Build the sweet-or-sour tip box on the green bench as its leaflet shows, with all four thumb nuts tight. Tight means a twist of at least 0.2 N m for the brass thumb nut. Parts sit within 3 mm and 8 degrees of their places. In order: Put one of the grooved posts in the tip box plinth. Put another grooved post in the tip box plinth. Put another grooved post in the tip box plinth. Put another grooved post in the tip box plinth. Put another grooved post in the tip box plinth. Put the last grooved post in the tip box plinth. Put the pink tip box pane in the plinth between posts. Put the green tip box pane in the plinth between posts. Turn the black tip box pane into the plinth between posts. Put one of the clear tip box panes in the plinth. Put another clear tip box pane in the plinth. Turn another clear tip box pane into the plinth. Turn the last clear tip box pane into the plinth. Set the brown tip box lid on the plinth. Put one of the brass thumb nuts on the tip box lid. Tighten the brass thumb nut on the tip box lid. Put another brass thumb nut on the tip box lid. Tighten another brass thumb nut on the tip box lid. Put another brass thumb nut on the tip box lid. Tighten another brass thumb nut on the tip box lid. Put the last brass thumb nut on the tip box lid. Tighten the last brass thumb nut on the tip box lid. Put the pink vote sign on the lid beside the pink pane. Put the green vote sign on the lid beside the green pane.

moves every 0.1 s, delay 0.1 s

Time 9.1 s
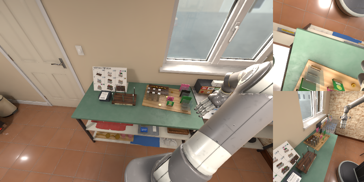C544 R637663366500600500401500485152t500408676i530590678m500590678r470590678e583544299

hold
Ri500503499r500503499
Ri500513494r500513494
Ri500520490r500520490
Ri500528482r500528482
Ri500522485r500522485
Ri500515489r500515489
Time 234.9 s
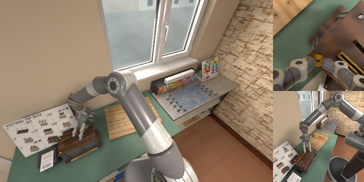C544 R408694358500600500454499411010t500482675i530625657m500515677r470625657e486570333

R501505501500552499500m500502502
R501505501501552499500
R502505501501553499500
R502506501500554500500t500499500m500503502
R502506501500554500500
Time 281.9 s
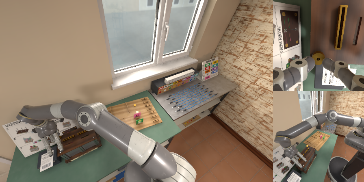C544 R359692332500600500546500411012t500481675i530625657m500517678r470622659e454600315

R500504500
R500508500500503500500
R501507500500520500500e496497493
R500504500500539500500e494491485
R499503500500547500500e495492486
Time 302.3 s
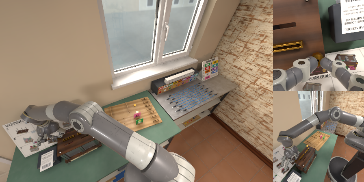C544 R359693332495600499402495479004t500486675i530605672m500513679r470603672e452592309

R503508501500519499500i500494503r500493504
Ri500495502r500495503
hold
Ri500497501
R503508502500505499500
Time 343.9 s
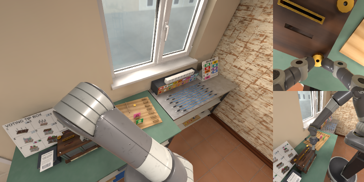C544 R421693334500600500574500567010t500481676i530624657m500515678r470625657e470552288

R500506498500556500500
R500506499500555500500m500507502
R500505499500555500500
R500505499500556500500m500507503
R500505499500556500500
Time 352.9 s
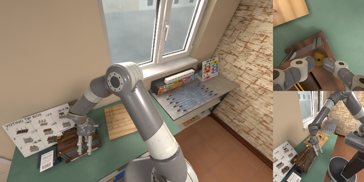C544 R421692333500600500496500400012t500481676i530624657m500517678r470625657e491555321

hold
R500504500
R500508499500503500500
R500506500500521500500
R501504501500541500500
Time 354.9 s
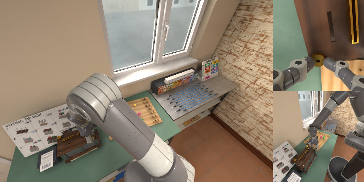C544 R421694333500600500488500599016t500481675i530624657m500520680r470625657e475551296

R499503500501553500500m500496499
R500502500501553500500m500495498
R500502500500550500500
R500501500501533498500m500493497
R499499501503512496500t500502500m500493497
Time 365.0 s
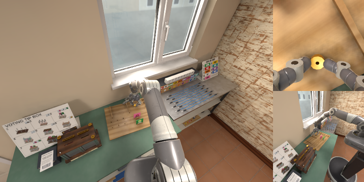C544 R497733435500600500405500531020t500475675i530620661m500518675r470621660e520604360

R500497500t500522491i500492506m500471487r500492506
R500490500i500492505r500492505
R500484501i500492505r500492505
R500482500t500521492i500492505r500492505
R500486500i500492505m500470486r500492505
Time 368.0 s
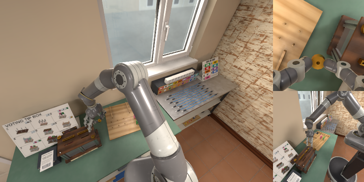C544 R425687360501600499432500427019t500477675i530595676m500519676r470595676e496557327

R459488459499475500500
R459491459500476500500
R458494458500477500500
R458497458500479500500
R458500459500480500500
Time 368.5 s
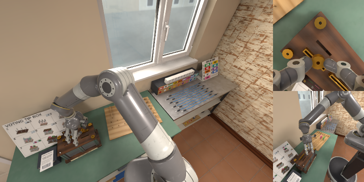C544 R402681337502600499473500404019t500477675i530595676m500519676r470595676e484559320

R458503459500481500500
R458505459500483500500
R461506462500487500500
R466506468500492501500
R474505475500496501500
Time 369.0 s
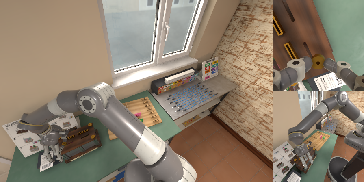C544 R379684315504600500504500400019t500477675i530595676m500519676r470595676e467570312

R482505482
R488507489
R495511496
R500510499
R501504500
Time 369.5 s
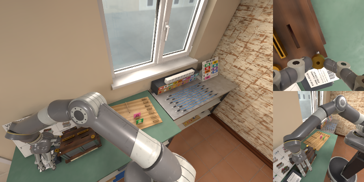C544 R372688308503600500506500400019t500477675i530595676m500519676r470595676e459577307

hold
hold
R501507500500500501500
R501513500500500502500
R501515500
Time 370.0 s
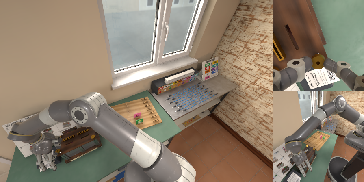C544 R372692308502600500506500400019t500477675i530595676m500519676r470595676e459578308

R500512500
R500507500
hold
hold
R500502500500520500500
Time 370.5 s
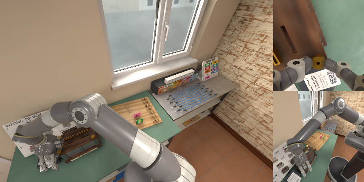C544 R372695308501600500506500400018t500477675i530595676m500519676r470595676e458580309

R500502500500539500500
R500501501499545500500
R500502501499546500500
R500502501500546500500
R501501501500546500500
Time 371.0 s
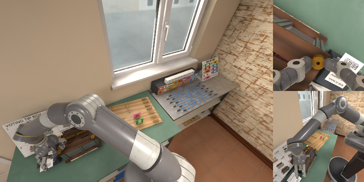C544 R371695308501600499437500422018t500477675i530595676m500519676r470595676e457578306

R501502501500546500500
R501502501500546500500
R501501501500546500500
R501502501500546500500
R501502501499546500500
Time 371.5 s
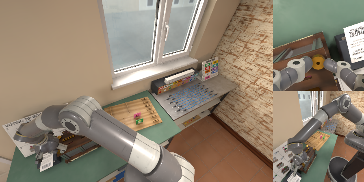C544 R372695308500600499400500499018t500477675i530595676m500519676r470595676e456575300

R501501501499543500500
R501501500500527500500t500519492m500469485r500499500
hold
hold
hold
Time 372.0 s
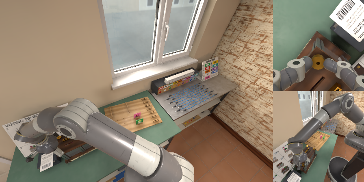C544 R372695308499600499412500548019t500477675i530595676m500520676r470594676e456574296

Rt500510497m500483494
Rt500500501m500499500
Rt500498500m500501500
Rt500497500m500502500
Rm500502499
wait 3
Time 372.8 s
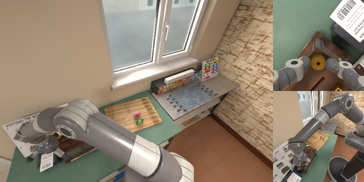C544 R372695308499600499412500548026t500474675i530595676m500523676r470594676e456574296

hold
Ri500505498m500501501r500506498
R500497500t500498500i500517491m500502501r500515492
R500494500i500520488m500503502r500517491
R501491499501501500500i500518488r500516490
R501491499t500498501i500514490m500502501r500515489
R500493499501500499500i500509493r500513490
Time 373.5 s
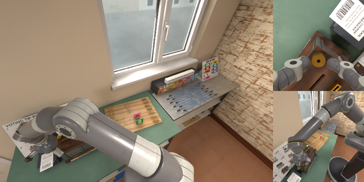C544 R372693308499600500412499548030t500472675i530616664m500526678r470613666e456573295

Ri500506495m500501500
R500499500r500505496
hold
Ri500501499
hold
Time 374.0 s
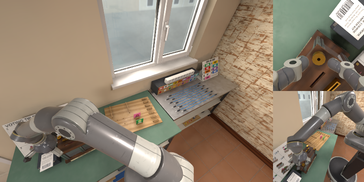C544 R372691308500600500412500548033t500471676i530624658m500527678r470624657e456572294

R500500500500496500500t500505500m500496500
R500500500500479500500t500508500m500493500
R500500500500461500500t500507498i500498502m500491497r500498501
R500500500500453500500t500503500i500501500m500498500r500501499
R501500501500451500500t500505500m500497501r500501499
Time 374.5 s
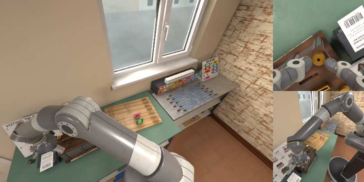C544 R372691308500600500400500509019t500477675i530624658m500519677r470623658e457573297

R501500500500451500500
R500500500500452500500m500496500
R500500500500452500500t500507498i500499501m500488496r500497502
R500500500500452500500t500501500i500501499m500499500r500501500
R501500500500452500500m500501501
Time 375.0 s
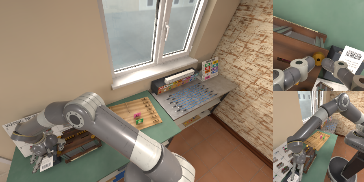C544 R372691308500600500435500424007t500483675i530623658m500513676r470623658e459574304

R500500500500455500500r500502499
R500504500500473500500i500502498
R500508500500495500500
R500506500500521500500
R501505501500542500500
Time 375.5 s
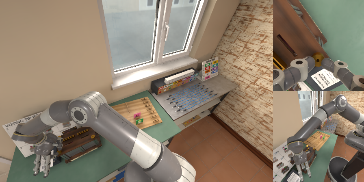C544 R372692308499600500477499403010t500482676i530623659m500515677r470625657e459577308

R500505501500550499500m500502501
R501505501500551499500i500503497
R501505501500552499500
R501505501500553499500m500502502
R501505501500553500500t500499500m500503502
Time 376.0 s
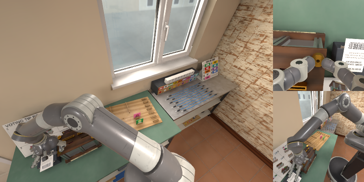C544 R372693308500600499407499462011t500482676i530623659m500516677r470625657e457575302

R501505501500553500500
R502505501500554499500m500503503
R502505500500554499500
R502505500500553499500t500501500i500502498m500500501
R502506500500553499500t500505498i500499501m500495498r500496503
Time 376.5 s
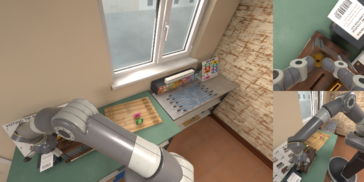C544 R372692308499600500419499559011t500481676i530622659m500516678r470625657e456572294

R502506500499554499500t500504499i500496504m500496499r500493506
R502505500499555499500i500495504r500493506
R502505499500556499500t500503499i500495504m500495499r500492506
R502505499500556499500i500494505r500492506
R502505499500556500500i500493505r500493505
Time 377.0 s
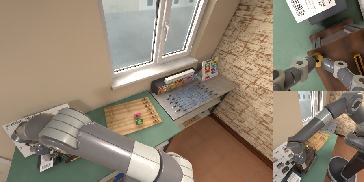C544 R372693308500600500511500599008t500483675i530617664m500515677r470616665e453572285

R501505499500556500500i500495503m500496499r500493505
R501505498499556500500t500502500i500498501
R500505498499556500500i500497501
R500505498500555499500i500495503
R500505499500556499500
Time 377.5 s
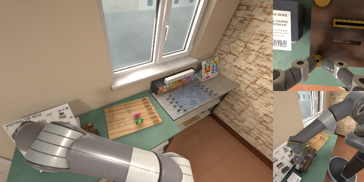C544 R372693308500600500596500529007t500484675i530608669m500515677r470608670e450574274

R500504499500549500500i500496502m500497499r500500499
R500500499500527500500t500500501i500499500r500501499
R499496499500502500500i500502499m500498500
R499496500500474500500t500499500i500504498m500499500
R500497500500453500500t500497501i500512492m500502501r500510493
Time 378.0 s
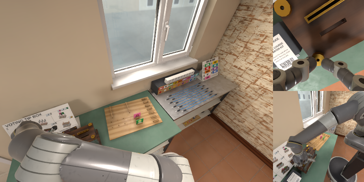C544 R372692308500600500600500493007t500485675i530607670m500515677r470608669e450575269

R500499500500446500500i500516489m500502501r500515488
R500500500500445500500i500515489r500515489
R500500500500445500500
R500499501500445500500t500499500
R500499500500445500500i500501499
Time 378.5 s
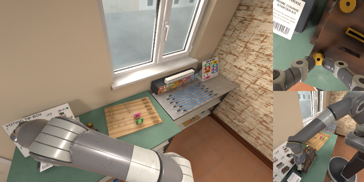C544 R372692308500600500555500583011t500482676i530624658m500516678r470624657e452572279

R501500500500445500500
R501501500499446500500
R500500500499446500500
R500500500500447500500
R501500500500448500500
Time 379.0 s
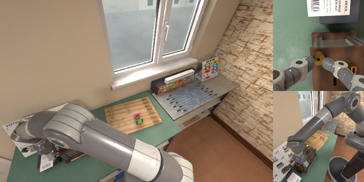C544 R372691308500600500453500589011t500482676i530625657m500516678r470625657e455571288

R501500500500448500500
R500500501500448500500
R500500500500448500500
R501500500500448500500
R501499500500449500500
